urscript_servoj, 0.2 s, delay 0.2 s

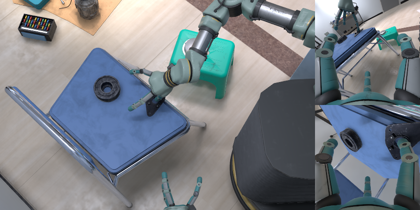R joints 80 40 -99 99 57 -73 -20, 654 -215 541, 67 -3 -74, -33 88 -34, 142, tips 0 -82 146, 71 41 147, -71 41 146. L joints 43 24 -47 40 -73 99 130, 542 98 472, -1 -100 -7, -100 1 1, 142, tips 0 82 147, 71 -41 147, -71 -41 147. Torso joints 20. Camera 622 384 1878, -2 -38 -92, -100 4 0
servoj([1.3976, 0.6938, -1.7217, 1.7215, 1.0013, -1.2793, -0.3518]) # right
rq_move(0) # right
set_thumb([0.000, -0.082, 0.146]) # right
set_index([0.071, 0.041, 0.147]) # right
set_middle([-0.071, 0.041, 0.146]) # right
servoj([0.7507, 0.4171, -0.8202, 0.7007, -1.2801, 1.7281, 2.2613]) # left
rq_move(0) # left
set_thumb([0.000, 0.082, 0.147]) # left
set_index([0.071, -0.041, 0.147]) # left
set_middle([-0.071, -0.041, 0.147]) # left
set_torso([0.020])

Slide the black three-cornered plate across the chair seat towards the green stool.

servoj([1.4373, 0.7250, -1.7152, 1.7761, 1.0574, -1.3227, -0.3492]) # right
set_thumb([0.000, -0.082, 0.147]) # right
